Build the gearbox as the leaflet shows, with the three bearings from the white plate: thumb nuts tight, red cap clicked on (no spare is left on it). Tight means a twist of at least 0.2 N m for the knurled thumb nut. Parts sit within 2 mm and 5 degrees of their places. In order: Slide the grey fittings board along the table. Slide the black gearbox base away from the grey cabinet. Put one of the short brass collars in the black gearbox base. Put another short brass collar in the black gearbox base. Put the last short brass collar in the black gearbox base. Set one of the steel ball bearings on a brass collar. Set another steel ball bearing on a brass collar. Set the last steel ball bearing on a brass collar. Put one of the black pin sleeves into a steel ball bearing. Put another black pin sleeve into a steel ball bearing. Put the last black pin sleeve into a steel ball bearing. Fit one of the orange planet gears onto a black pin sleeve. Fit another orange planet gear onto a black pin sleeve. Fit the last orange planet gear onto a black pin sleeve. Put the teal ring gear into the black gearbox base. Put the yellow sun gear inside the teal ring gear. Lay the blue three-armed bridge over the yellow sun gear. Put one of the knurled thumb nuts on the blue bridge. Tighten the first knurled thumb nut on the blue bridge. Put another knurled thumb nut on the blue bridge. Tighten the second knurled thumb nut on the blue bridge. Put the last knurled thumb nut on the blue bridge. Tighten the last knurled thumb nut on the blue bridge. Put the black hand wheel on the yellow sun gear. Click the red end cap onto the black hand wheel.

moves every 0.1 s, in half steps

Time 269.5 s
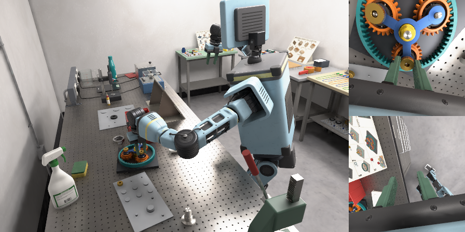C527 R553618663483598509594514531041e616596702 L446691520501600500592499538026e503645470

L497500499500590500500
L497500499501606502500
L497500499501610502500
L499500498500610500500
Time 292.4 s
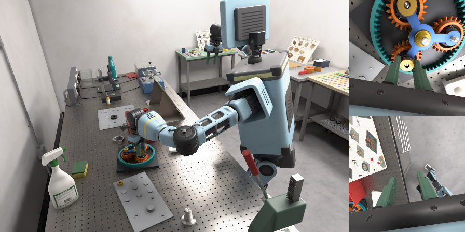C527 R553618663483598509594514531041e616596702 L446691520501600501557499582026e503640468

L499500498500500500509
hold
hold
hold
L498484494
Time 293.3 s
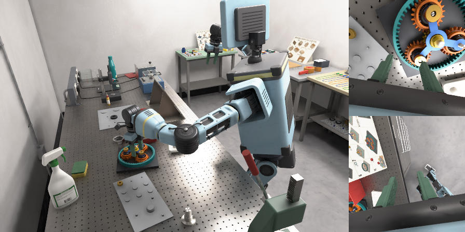C527 R553618663483598509594514531041e616596702 L442684511501600500539499592055e503637467

L463500430500446500500
L462512429500446500500
L462520429500446500500
L463526432501446502500
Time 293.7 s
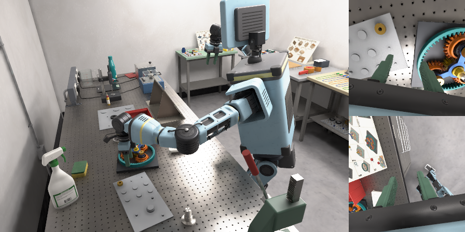C527 R553618663483598509594514531041e616596702 L433687496501600501498499600055e504637466

L463530432499446503500
L463530432498448501500
L465528436500450500500
L471522449500458500500
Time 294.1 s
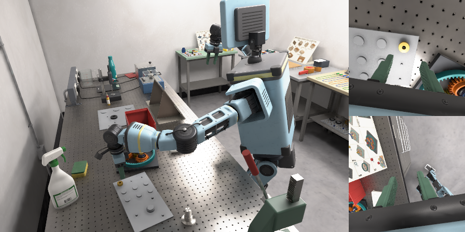C527 R553618663483598509594514531041e616596702 L426693481501600501460499592055e502638469

L480516462498470501500
L490508482498486501500
hold
hold
L500500500
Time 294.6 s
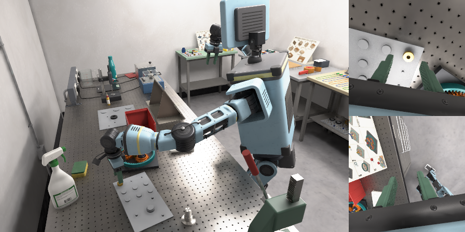C527 R553618663483598509594514531041e616596702 L424694478500600500451500587055e500638471

hold
L498508501500498500488
L499522504
L500534506
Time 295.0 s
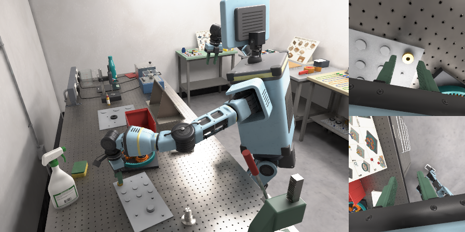C527 R553618663483598509594514531041e617596702 L424698478500600500451500587043e500639472

L499536504
L498534501
L500528500
L500520500
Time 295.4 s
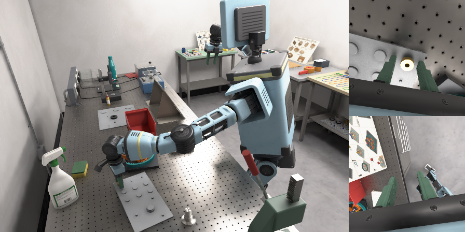C527 R553618663483598509594514531041e616596702 L424704479500600500451500587043e500641474

L500510500
L500504500
hold
L500500500500500500474
hold
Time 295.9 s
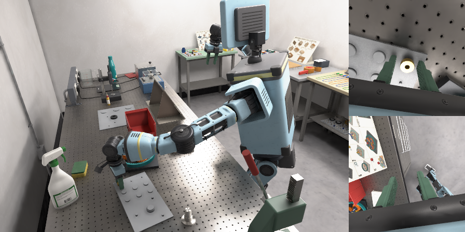C527 R553618663483598509594514531041e616596702 L424705479500600500451500587042e500642474

hold
hold
hold
hold
L501492502
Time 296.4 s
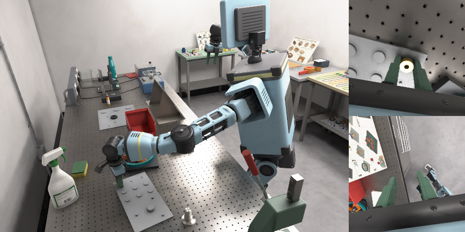C527 R553618663483598509594514531041e616596702 L424705479500600500451500587026e500642474

L502468506
L507448519
L515442550500494500500
L522446575500490500500
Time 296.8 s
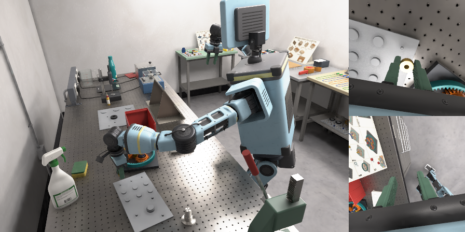C527 R553618663483598509594514531041e616596702 L426695486500600500448500586026e501639471

L527454588500490500500
L528460590500490500500
L528460592502490499500
L528458592502490499500
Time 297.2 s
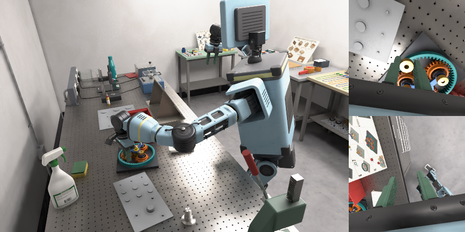C527 R553618663483598509594514531041e616596702 L432685506499600500442500581026e501638471

L528458592500490500500
L529466594499490498500
L530478596499488498500
L528496596502488499500
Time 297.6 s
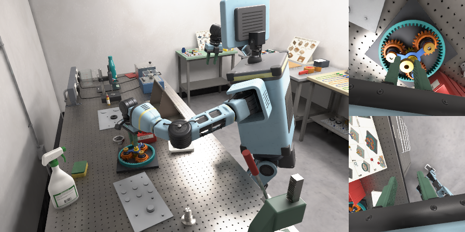C527 R553618663483598509594514531041e616596702 L438679527500600499435500576026e497638478

L526520591502490499500
L523536577500492500500
L518536557500494500500
L511526536500494500500
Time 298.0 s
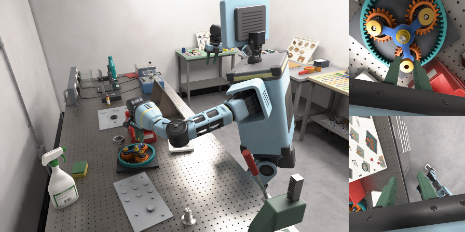C527 R553618663483598509594514531041e616596702 L443686542500600500431500572026e495642486

L505512515
hold
hold
hold
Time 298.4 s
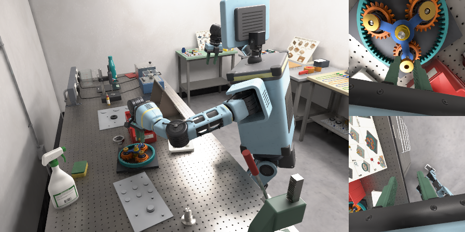C527 R553618663483598509594514531041e616596702 L443687543500600499430500571026e495643487

L497506499
L497512497
L497514497
L497512499
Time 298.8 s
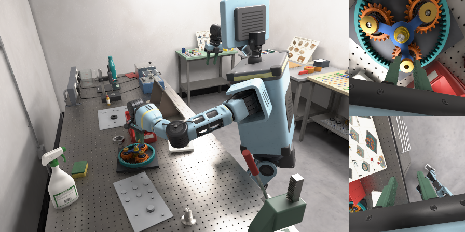C527 R553618663483598509594514531041e616596702 L442689543500600499430500571026e495644487

L500510500501500502500
L500512500
hold
L499502498
hold
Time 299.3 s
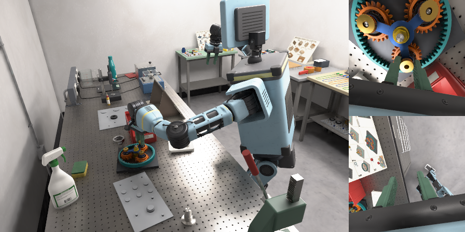C527 R553618663483598509594514531041e617596702 L443691543499600500430500571026e495644487

hold
L500500500
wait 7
L500500500500500500512
hold
hold
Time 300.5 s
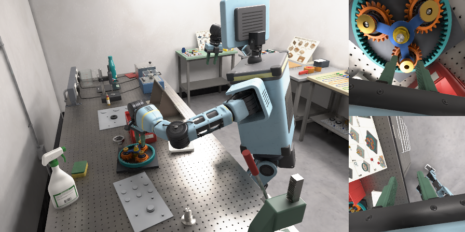C527 R553618663483598509594514531041e616596702 L443691543499600500430500571038e495644487

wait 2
L500498500
L502496499
hold
L500498500
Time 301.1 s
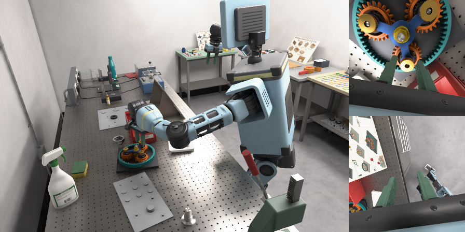C527 R553618663483598509594514531041e616596702 L443690543499600500430500571038e495644487

hold
hold
L500500500500494500495
L500502500500482500500
L500502500500450500500
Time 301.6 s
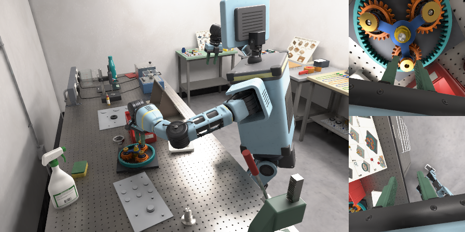C527 R553618663483598509594514531041e616596702 L443690543499600500426500567033e495644487

L500502500502416499500
L500500500502400499500
L500500500500398500500
L500500500500398500500
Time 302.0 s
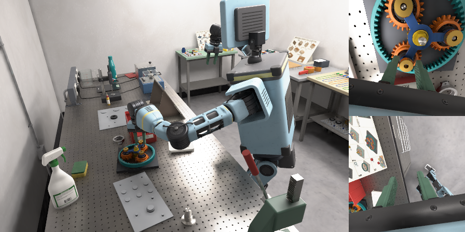C527 R553618663483598509594514531041e616596702 L443690543500600500400500503033e496646488

L500500500500396500500
L500500500500396500500
L500500500501398502500
L500500500501398502500
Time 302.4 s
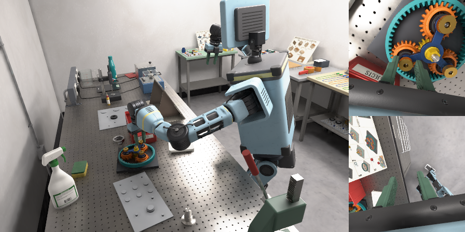C527 R553618663483598509594514531041e616596702 L443690543499600499427499432033e496648489

L500500500502396499500
L500502500502396499500
L500502500500398500500
L500500500500398500500e501504502
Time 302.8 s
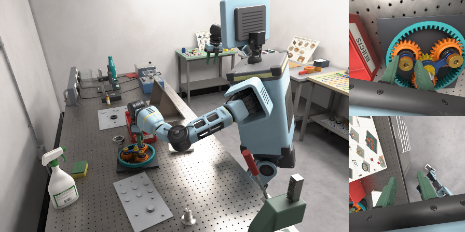C527 R553618663483598509594514531041e616596702 L443690543499600500496500400033e496651490

L500500500500398500500
L500498500500398500500
L500500500502398499500e499496498
L500500500502396499500
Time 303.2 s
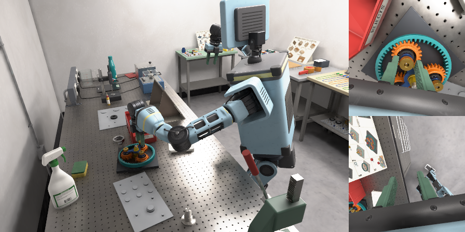C527 R553618663483598509594514531041e616596702 L443690543499600500567500426033e497651490

L500500500500396500500
L502502499500398500500e499498498
L500500500500398500500
L500498500500398500500
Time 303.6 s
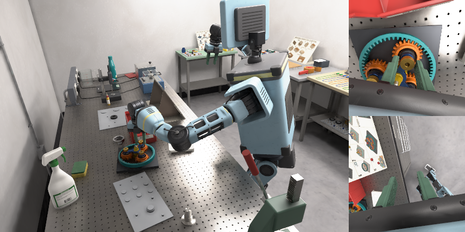C527 R553618663483598509594514531041e616596702 L443690543499600500600501495033e497651490

L500502500502406499482
L500500500500446500500
L500502500500496500500
L497502499500550500500
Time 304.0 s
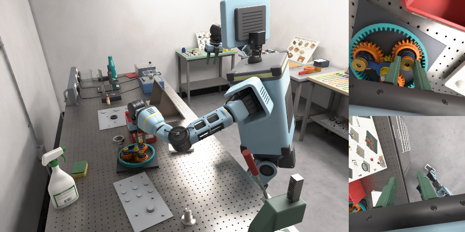C527 R553618663483598509594514531041e616596702 L443690543500600500594500535026e497653491

L497502499500588500500
L497500499498606501500
L498500501498608501500
L498500501500608500500
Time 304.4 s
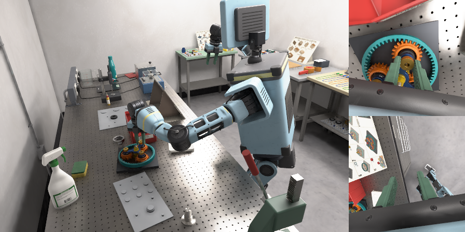C527 R553618663483598509594514531041e616596702 L443690543500600500593500463026e496650490

L500500500500608500500
L500500500498608501500
L500500500498608501500
L502500499498610501500
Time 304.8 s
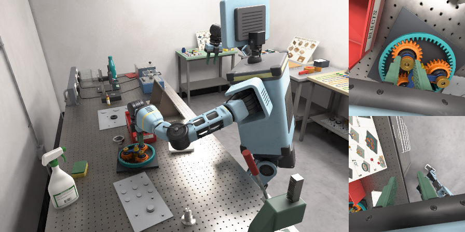C527 R553618663483598509594514531041e616596702 L443690543499600500536500407026e496647488

L501500497498608501500
L501500497498608501500
L501500497498608501500
L501500497497608499500
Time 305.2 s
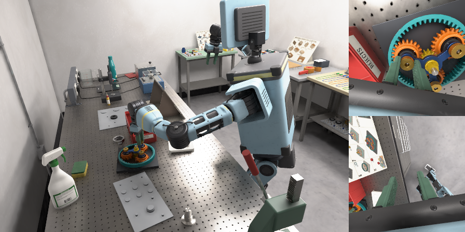C527 R553618663483598509594514531041e616596702 L443690544499600500456500410026e495645487

L501500496497608499500
L501500496498608501500
L501500496498608501500
L500500494498608501500
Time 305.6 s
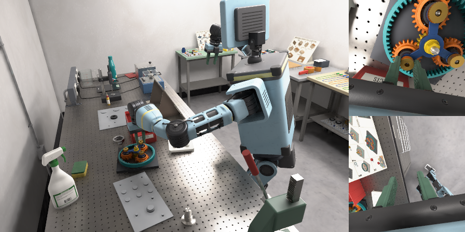C527 R553618663483598509594514531041e616596702 L443690544500600501404500471026e495643487

L498500494496608501500
L498500494497608503500
L498500494499608503500
L496500495498608501500
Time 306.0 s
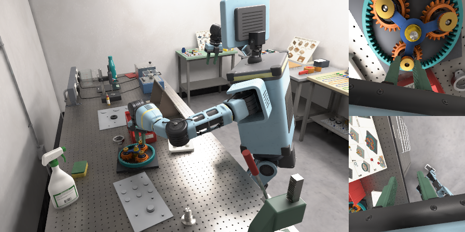C527 R553618663483598509594514531041e616596702 L443690544500600500414500550026e495641486

L496500495498608501500
L496500495499608503500
L496500495499606503500
L494500496498606501500
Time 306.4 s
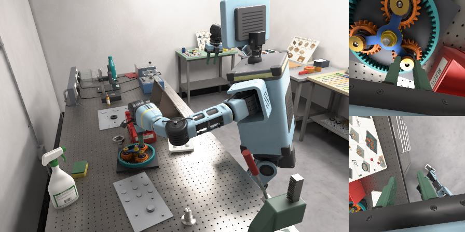C527 R553618663483598509594514531041e616596702 L443691543500600500478500598026e494639486

L495500498498608501500
L495500498499608503500
L495500498499600503500
L495500498499562503500
